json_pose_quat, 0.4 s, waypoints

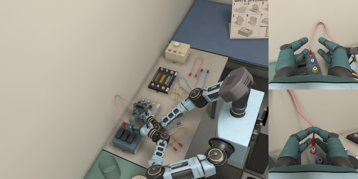R 669 -51 92, 91 -41 3, -41 -91 0, 0, tips 18 -4 131, 19 5 131, -19 11 131, -19 -10 131. L 594 95 181, 97 -26 -2, -26 -96 -5, 26, tips 19 21 131, 19 -21 131, -19 -21 131, -19 21 131. Base. Camera -12 835 1615, 38 -51 -77, -88 -46 -13
{"right": {"position": [0.669, -0.051, 0.092], "rotation": [0.151, 0.682, -0.145, 0.701], "gripper": 0.000, "thumb": [0.018, -0.004, 0.131], "index": [0.019, 0.005, 0.131], "middle": [-0.019, 0.011, 0.131], "ring": [-0.019, -0.010, 0.131]}, "left": {"position": [0.594, 0.095, 0.181], "rotation": [0.074, 0.706, -0.112, 0.696], "gripper": 0.026, "thumb": [0.019, 0.021, 0.131], "index": [0.019, -0.021, 0.131], "middle": [-0.019, -0.021, 0.131], "ring": [-0.019, 0.021, 0.131]}, "base": [0.000, 0.000, 0.000]}

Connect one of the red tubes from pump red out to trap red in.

{"right": {"position": [0.669, -0.051, 0.080], "rotation": [0.151, 0.682, -0.145, 0.700], "thumb": [0.018, 0.028, 0.106], "index": [0.019, -0.038, 0.091], "middle": [-0.019, -0.033, 0.093], "ring": [-0.019, 0.034, 0.093]}}
